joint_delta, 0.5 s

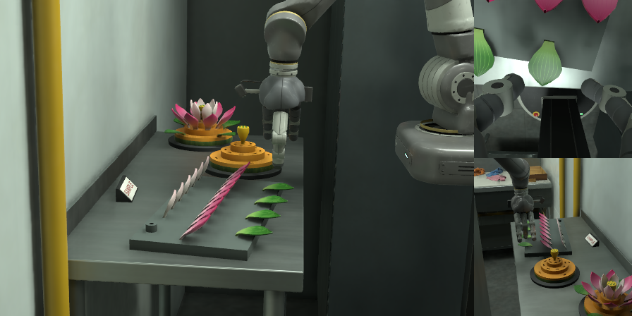R joints -13 6 -6 131 -13 49 88, 439 48 105, 2 -1 -100, -5 -100 1, 61, tips 0 -43 176, 30 125 157, 0 41 178, -30 125 157. Torso joints 728. Base. Camera 497 1747 527, 2 -97 -25, -100 -3 2

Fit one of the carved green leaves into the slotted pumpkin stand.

R487534501518525438596501t500499500i500500500m500500500r500500500 B500500500
